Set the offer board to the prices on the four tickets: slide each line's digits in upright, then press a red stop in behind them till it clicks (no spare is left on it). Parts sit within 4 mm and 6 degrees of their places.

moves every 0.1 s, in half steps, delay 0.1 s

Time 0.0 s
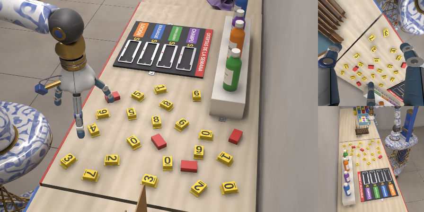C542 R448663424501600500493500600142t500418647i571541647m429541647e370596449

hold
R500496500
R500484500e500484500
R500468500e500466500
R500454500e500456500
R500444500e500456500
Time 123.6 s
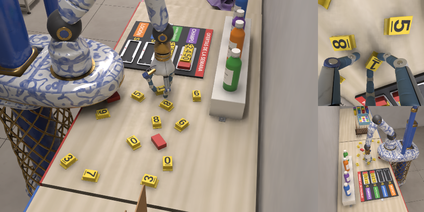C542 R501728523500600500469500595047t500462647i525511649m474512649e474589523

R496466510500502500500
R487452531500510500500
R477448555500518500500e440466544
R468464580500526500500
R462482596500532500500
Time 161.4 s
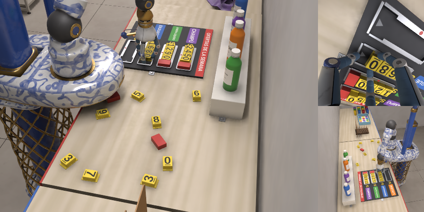C542 R484726577500600500524500597047t500461647i526511650m475512650e454590558

R502500504
hold
hold
hold
Ri494499499m506499499
R500498500i499500500m501500500
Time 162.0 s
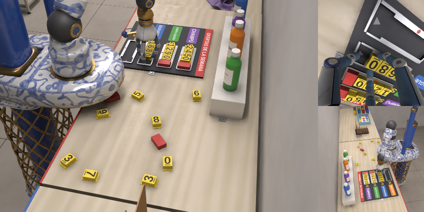C542 R485726578500600500524500597047t500461647i526511650m475511650e454590559

Rt500499500i501501500m499501500
R500494500t500498500i501501500m499501500
R501480497t500497500i502502499m498502499e483488496
R501466491500502500500t500496500i502502499m498502499
R501462465500506500500t500492500i507506498m493506498
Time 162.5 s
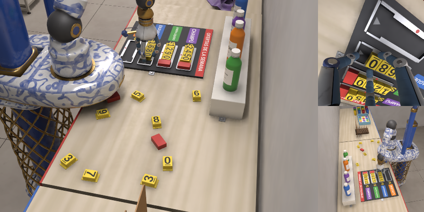C542 R485723577500600500524500597052t500459647i528512650m472512649e451587557

R507468432500512500500t500487500i513510498m487510498
R511482400500518500500t500490500i511510498m489509498
R514494382500522500500t500495500i507506498
R517498374498524501500t500501500i502503499m498502499
R518500371498526501500t500503500i500501499
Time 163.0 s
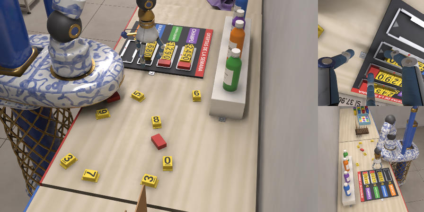C542 R487717555500600501538499593080t500447647i540522647m460522647e454581542

R518500371498526501500t500504500
R518500371498526501500t500505500
R521500372500526500500t500505500e526500444
R519500373500524500500e525504444
R518500371498524501500
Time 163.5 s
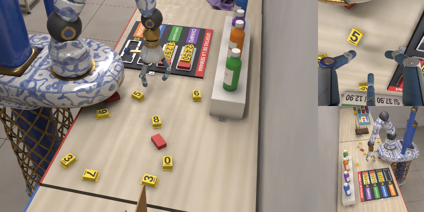C542 R493717521500600501558499581075t500454647i539523647m461522647e461580525

R515500370498526501500
R511500370497526499500
R507502371497526499500
R501500372498526501500
R497500372498526501500
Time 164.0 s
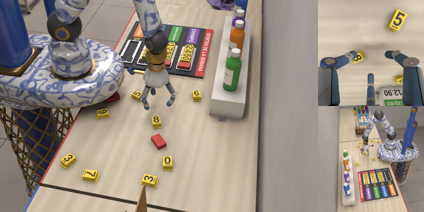C542 R496717487500600501575500566075t500455647i539523647m461522647e466583508

R493500378497524499500
R489502390499522498500e512518450
R489508416500518500500e514520460
R490514446498512501500
R495514472
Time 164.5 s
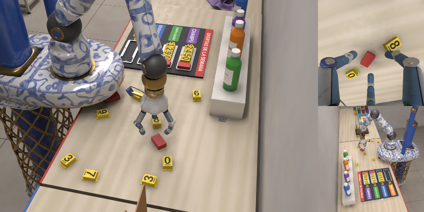C542 R494719459500600501587500550075t500455647i539523647m461522647e469588495

R498508490
hold
R500500500
hold
hold
R503514492
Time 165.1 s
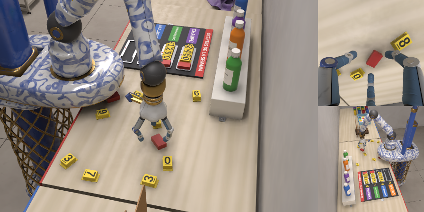C542 R493720457500600500587500549075t500455647i539523647m461522647e470589494

R506530482
R505538485
R500534496
R500522500
R500512500
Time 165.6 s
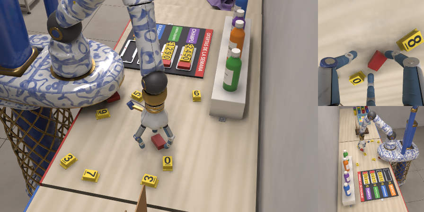C542 R494728454500600500587500549075t500455647i539523647m461522647e474594489

hold
hold
hold
R500500500i490494501m510495501
Ri492495502m509496502
Ri492495502m509496502
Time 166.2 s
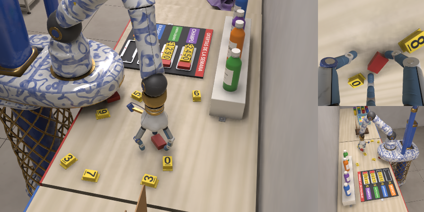C542 R494729454500600500587500549069t500455647i536520647m465520647e474595488

Ri491495500m510495500
Ri489495500m511494499
Ri488495499m512494499
Ri489497499m511497499
hold
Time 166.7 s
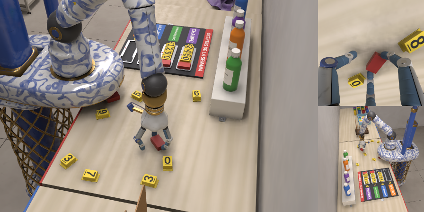C542 R494728454500600500587500549061t500455647i532516650m469515650e474595488

Rm511499498
Ri489498498
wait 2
R498484505
R497466514500498500500
R497452540500494500500
R495450571500488500500
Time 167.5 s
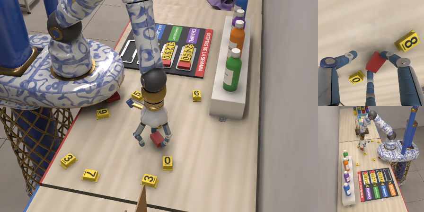C542 R494722458500600500586500551061t500455647i532516650m469515650e471590493

R495462602500480500500
R497482623501474502500
R498494631501472502500e485478569
R499500633501472502500e488484570
R499500633500472500500e484488567
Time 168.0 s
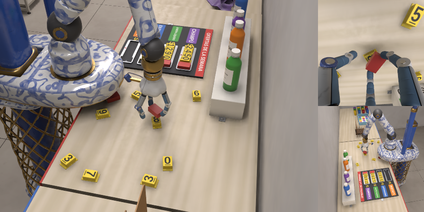C542 R493717489500600499573501568061t500455647i532516650m469515650e464582511

R501500632502472499500e484490565
R498498631503470501500
R498500631503470501500
R494500632502472499500
R492498631502472499500
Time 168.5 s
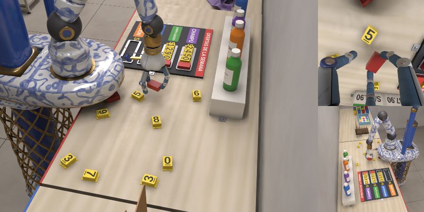C542 R492718524500600499553500585061t500455647i532516650m469515650e459580529

R485498632500472500500
R483500631501472502500
R478500624503474501500
R473500613503476501500
R474498593502480499500e471506545
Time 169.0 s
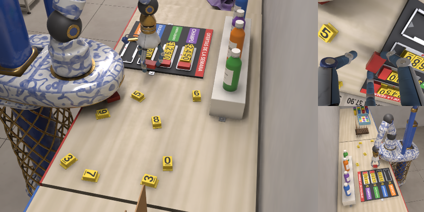C542 R486718557500600499531501595061t500455647i532516650m469515650e453582545

R478500572502484499500e476506536
R484506546502490499500
R492510523503494501500
R497508508
R499506503
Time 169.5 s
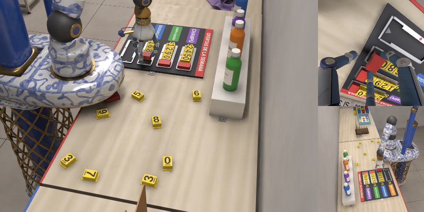C542 R483719568500600500523500597061t500455647i532516650m469515650e450584551

hold
R500502500
hold
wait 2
R501506497
R501514497
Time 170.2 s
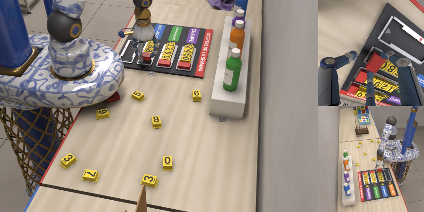C542 R482720568500600500523500597061t500455647i532516650m469515650e451584552

R501518497
R499520498
R499518498
R500514500
R500508500
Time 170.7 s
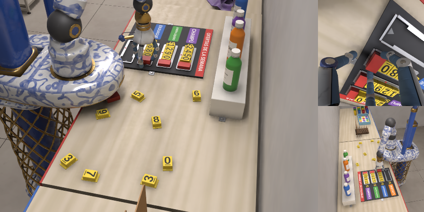C542 R483725568500600500523500597061t500455647i532516650m469515650e455587554

R500504500
R500502500
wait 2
Ri494499499m506499499
R500498500i499500500m501500500
Rt500499500i501501500m499501500
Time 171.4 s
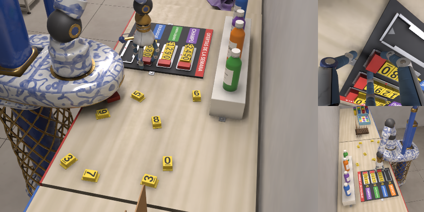C542 R483725568500600500523500597062t500455647i533516650m468515650e455587554

Rt500498500i501501500m499501500
Rt500497500i502501500m498501500
R500498500t500496500i502502499m498502499
R500494500t500492500i507505498m493505498
R501490502t500495500i507507497m492507497
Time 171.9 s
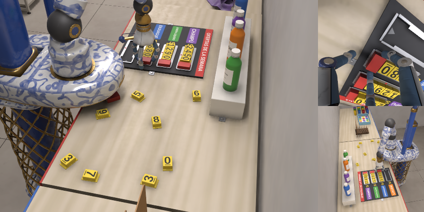C542 R483725568500600500523500597071t500450647i536518649m465518649e455587553

R504486509t500499500i505505498m494505498
R508484525t500503500i501502499m498503499
R516486554t500504500m501501499
R524492574t500504500
R519498561t500504500
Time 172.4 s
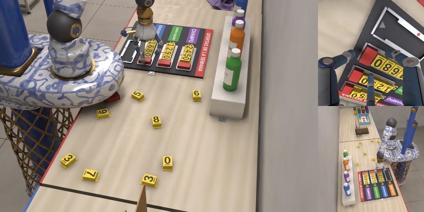C542 R486722578500600500523500597078t500451647i540522647m461523647e452588557

R511504537t500504500i499500500
R504506514
R502506504i499500499
hold
hold
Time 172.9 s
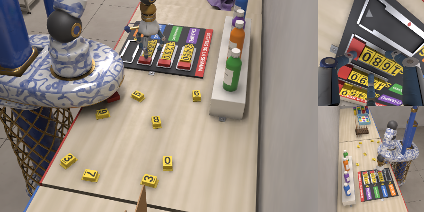C542 R487723583500600500523500597075t500454647i539522647m461523647e452590560

R500500500
hold
R500502500
R499512498
R499522498
R500526500
R501532502
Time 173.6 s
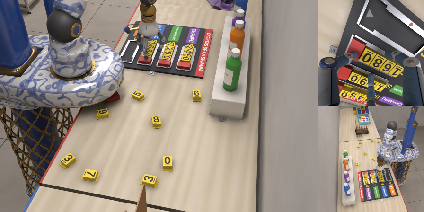C542 R487724582499600499523501597074t500455646i539522646m461523647e453591562

R501532502504500498500
hold
Rt500499503
hold
R501522502t500501503i498499500m502499500
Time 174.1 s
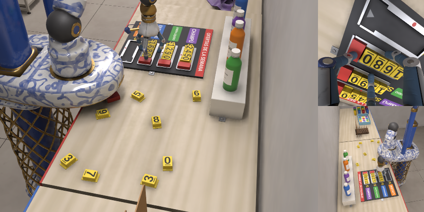C542 R487725582499600495523505597074t500456645i539522646m461523647e452593564

R501502502t500503502i496498500m504497500
R501478502
R502462499t500505500i496498500m504497500e487470469
R501456491506498498500t500502500m503498500
R505472465504492498500t500511498i486492497m514492497
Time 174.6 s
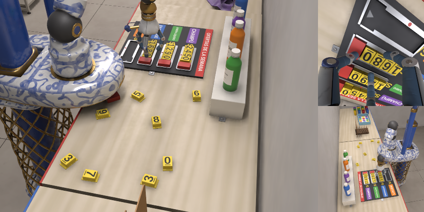C542 R487720582500600499523501597065t500460646i535520646m465520647e449588559

R512490434502486499500t500503499i496498499m504498499
R518498402501478502500t500500501i501501500m498501500
R516498383501472502500t500496501
R514500373500470500500i504502501
R512500372500470500500
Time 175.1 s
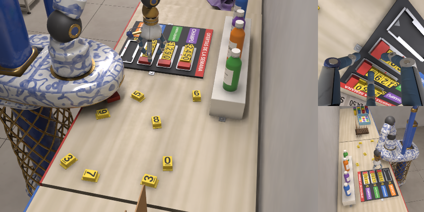C542 R491717560500600501505499600059t500462647i532519646m468518646e456582543

R509500371500468500500
R507500370500468500500
R500500370498470501500
R498500371498470501500
R497500372497470499500e505498429
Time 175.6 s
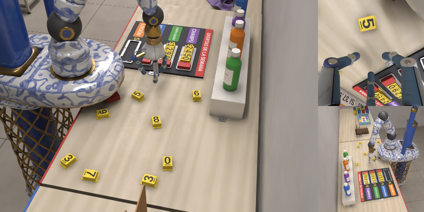C542 R493717526500600501477499597061t500462646i533519646m467519646e461580521

R492500371499470498500e501500428
R488500371500470500500
R485500370498468501500
R481502371498468501500
R478500373498470501500
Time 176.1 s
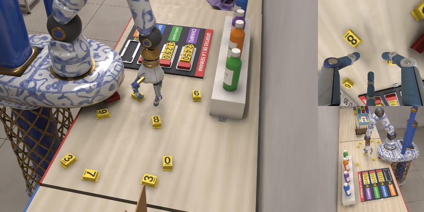C542 R490717492500600501451499587061t500462646i533519646m467519646e459580500

R475500372499470498500e471510415
R473500373499470498500e457512407
R470500380498470501500e449516409
R470500391498472501500e449518419
R476508417497480499500e461520436
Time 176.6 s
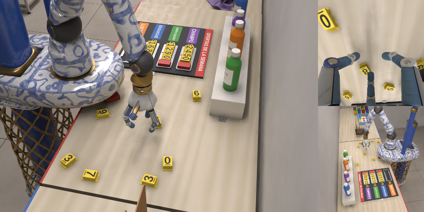C542 R484717460500600501429499570061t500462646i533519646m467519646e448584477

R483516444499486498500e476520452
R491514473e488514470
R496506491e494506485
R499502498498500501500e498502494
Re500502500
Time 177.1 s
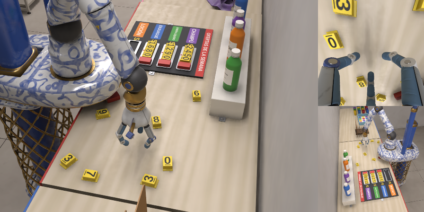C542 R481720449500600500423500563061t500462646i533519646m467519646e444587469

hold
hold
hold
B495498500
B487493500
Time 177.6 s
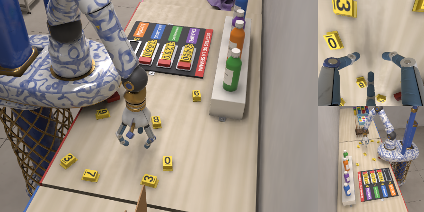C542 R480720449500600500423500563061t500462646i533519646m467519646e444587469

B477488500
B469484501
B461481501
B456479501
B453477501
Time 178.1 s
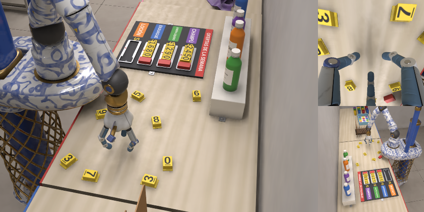C542 R462720445500600500422500563061t500462646i533519646m467519646e425587465

B452476501
B452476501
B455478500
B460480500
B467483501
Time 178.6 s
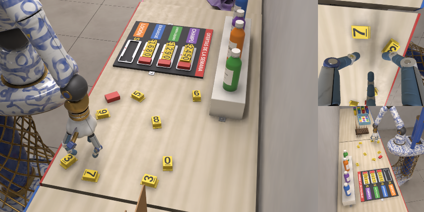C542 R436720439500600500422500563061t500462646i533519646m467519646e399587459

B475487501
B484492500
B493497500
hold
hold
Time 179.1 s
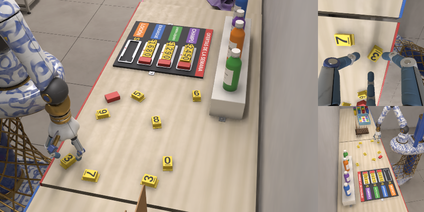C542 R428720437500600500422500563061t500462646i533519646m467519646e391587457

hold
hold
R500514494500504500500
R499530487500506500500e506522472
R499538487e504528464
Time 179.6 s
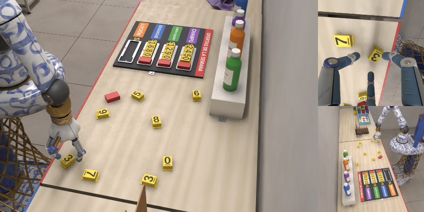C542 R428723436500600500424500565061t500462646i533519646m467519646e392589454

R500536494e505526470
R500524500e506518484
R501512502e506508493
R500504500
hold
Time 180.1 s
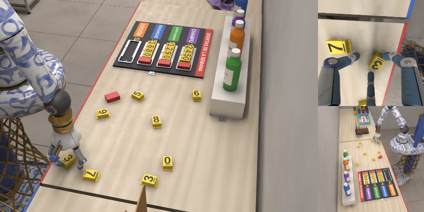C542 R428729435500600500424500565061t500462646i533519646m467519646e394593450

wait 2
Ri493496502m507496502
hold
Ri492495501m508496501
Ri490494499m510495499
Ri489494498m511494498
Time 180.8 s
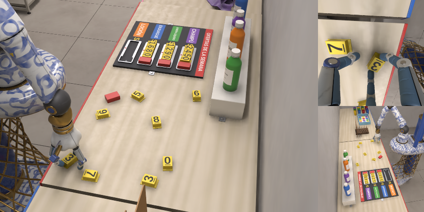C542 R428729435500600500424500565051t500462646i527515648m473515648e394593450

Ri489495498m511495498
Ri487497498m513497498
hold
hold
hold
R500484504500502500500
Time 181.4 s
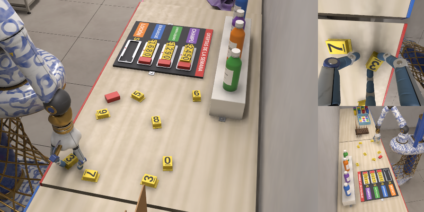C542 R428728435500600500424500565047t500462646i525511649m474512649e394593450

R504466514500504500500
R510450539500508500500
R518448568500512500500
R525464598500520500500
R529482618500528500500
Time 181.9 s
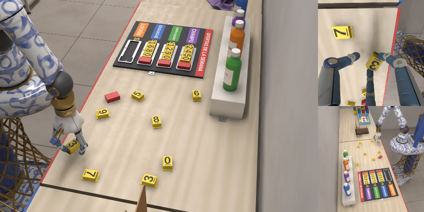C542 R431718449500600499431501572047t500462646i525511649m474512649e393584462

R531494626501530502500
R531498628501530502500
R531500628502530499500
R531500628502530499500
R533500627500530500500
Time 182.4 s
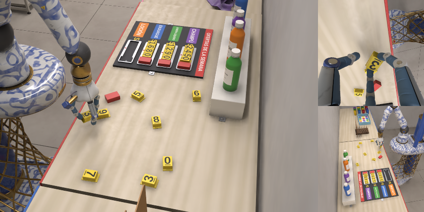C542 R439717482500600499453501588047t500462646i525511649m474512649e404581481

R533502627500530500500
R533502627502532499500
R531500628502530499500
R534500629502530499500
R534500629502530499500
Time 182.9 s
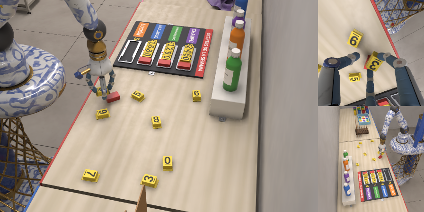C542 R447717516500600499478501598047t500462646i525511649m474512649e413583501

R533500627502530499500e521518578
R531500628500530500500
R533500627500530500500
R533500627502530499500
R531500621502528499500
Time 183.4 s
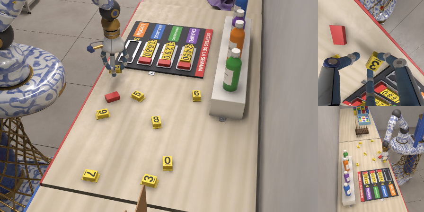C542 R456717550499600499506501600047t500462646i525511649m474512649e418589522

R528500614502526499500
R524500594501522497500
R518500570501516497500
R511506543502510499500
R507510523502506499500
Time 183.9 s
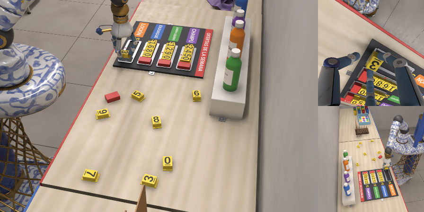C542 R461718573500600500523500597047t500462646i525511649m474512649e420596534

R504510509
R502506504
hold
hold
R499500498
hold
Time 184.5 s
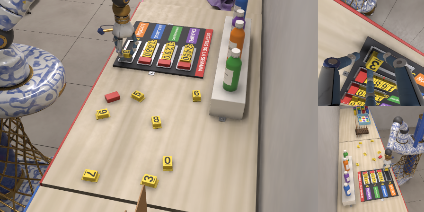C542 R461720574500600500525500597047t500462646i525511649m474512649e421597535

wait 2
R500506500500502500500
R500512500
R500518500
R500520500
R500518500
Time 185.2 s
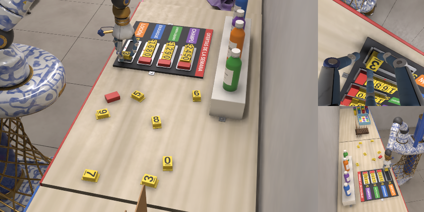C542 R461723574500600500525500597047t500462646i525511649m474512649e422599537

R500516500
R500512500
hold
hold
R499500498
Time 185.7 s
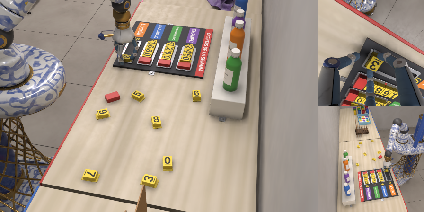C542 R461726574500600500525500597047t500462646i525511650m474512649e423601537

hold
hold
R502500506
R504500516
R508500529
R509500537
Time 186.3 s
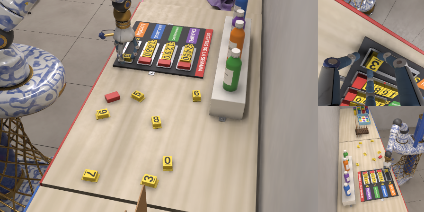C542 R462726577500600500526500597047t500462646i525511650m474512649e423602539

R508500536
R506500526
R503500512
hold
hold
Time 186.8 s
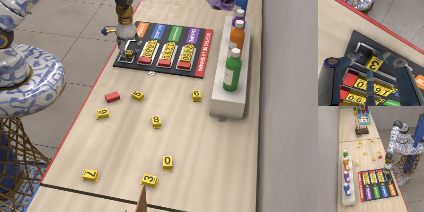C542 R464726582500600500525500597047t500462646i525511650m474512649e424605542

hold
Ri494499499m506499499
R500498500i499500500m501500500
Rt500499500i501501500m499501500
R500494500t500498500i501501500m499501500
R499480498t500497500i502501499m498501499
R499466492t500496500i502502499m498502499
R494462466t500493500i507505498m493506498
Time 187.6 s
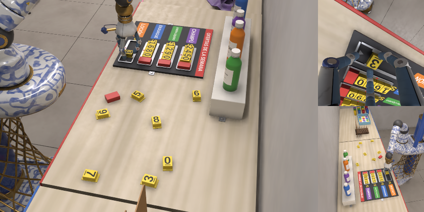C542 R463722582500600500525500597053t500459646i528513649m472513649e422602540

R491466432t500495500i508507498m492507498
R486478400t500498500i505506498m495505498
R483492381t500502500
R482498373499498503500t500504500i500501499m501501499
R481500371t500505500
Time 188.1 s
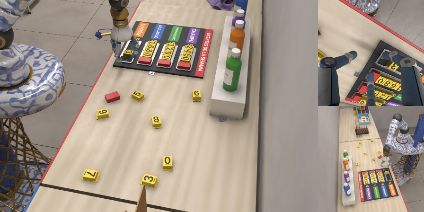C542 R460717556500600500525499597066t500456646i534519647m466519647e419591525

R481500371500498500500t500505500i499500500m501500500
R481500371500498500500
R481498371498498501500
R481498371498498501500
R482500373
